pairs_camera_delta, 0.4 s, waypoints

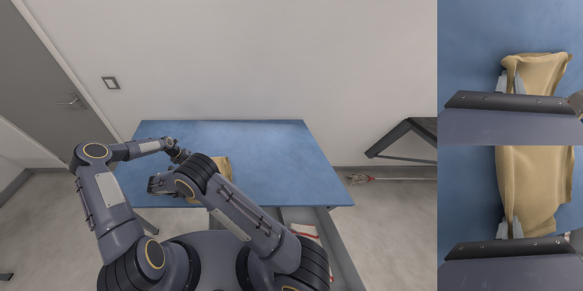R -157 238 782, 42 34 84, 88 -36 -30, 9. L -169 114 892, 47 55 68, 88 -37 -31, 13. Base. Camera 959, 0 -66 -75

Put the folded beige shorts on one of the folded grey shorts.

R: position x=+6 y=-15 z=-16 rotation rx=-0.4 ry=-0.6 rz=+1.1 grip=-4 | L: position x=+5 y=-14 z=-14 rotation rx=-0.2 ry=-1.0 rz=+1.3 grip=-7 | base forward=+0 left=+0 turn_left=+0.0
